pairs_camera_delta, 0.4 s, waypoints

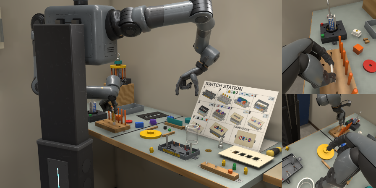R 227 -5 1587, -8 99 -10, -91 -3 42, 53, tips 17 -1 124, 28 94 125, 6 44 75, -13 40 66. L -157 97 1795, 32 82 47, 82 1 -58, 6, tips 16 -30 123, 25 -62 125, 6 -44 70, -13 -40 62. Base. Camera 581, -1 -98 -21

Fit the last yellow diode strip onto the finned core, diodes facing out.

R: position x=+0 y=+0 z=+0 rotation rx=+0.2 ry=+0.4 rz=-0.1 grip=+1 thumb thumb_x=-1 thumb_y=+1 thumb_z=+0 index index_x=+0 index_y=+1 index_z=+0 middle middle_x=+0 middle_y=+0 middle_z=+0 ring ring_x=+0 ring_y=+0 ring_z=-1 | L: position x=-29 y=-31 z=+21 rotation rx=+0.0 ry=+0.0 rz=+0.0 grip=-6 thumb thumb_x=+3 thumb_y=-12 thumb_z=-3 index index_x=-1 index_y=+12 index_z=-4 middle middle_x=+0 middle_y=+0 middle_z=-4 ring ring_x=+0 ring_y=-1 ring_z=-4 | base forward=+0 left=+0 turn_left=+0.0
